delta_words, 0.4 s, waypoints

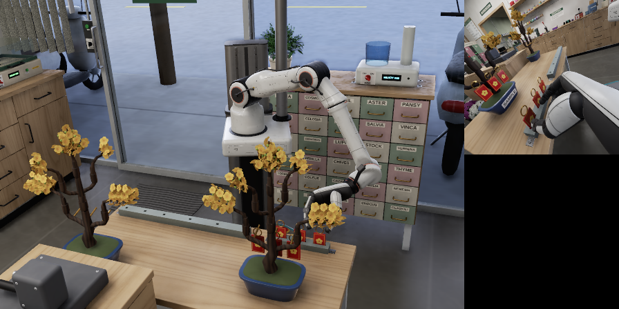R 252 966 1417, -31 54 -78, -93 -1 37, 27, tips 21 33 177, 22 100 178, 9 62 105, -14 57 94, -31 55 84. Base. Camera 1033, -2 43 90, 100 6 0

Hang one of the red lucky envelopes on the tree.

R right 3 down 12 near 27 tipnear 1 open 1t500500500i500500500m500500499r500500501l500500500 B500500500
